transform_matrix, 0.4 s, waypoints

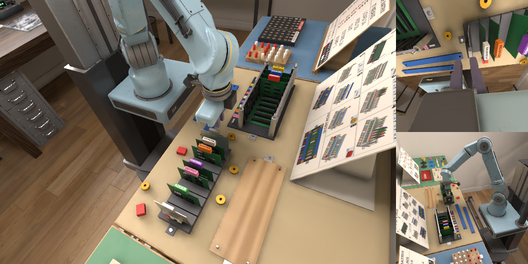R 450 -179 138, 1 4 -100, -1 -100 -4, 14. Base. Camera 630 -546 567, -37 53 -76, 88 46 -11
matrix: 1.000 -0.009 0.013 0.450 -0.010 -0.999 0.043 -0.179 0.012 -0.043 -0.999 0.138; gripper: 0.014
base: 0.000 0.000 0.000

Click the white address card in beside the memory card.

matrix: 1.000 -0.009 0.005 0.438 -0.009 -0.999 0.048 -0.221 0.004 -0.048 -0.999 0.121
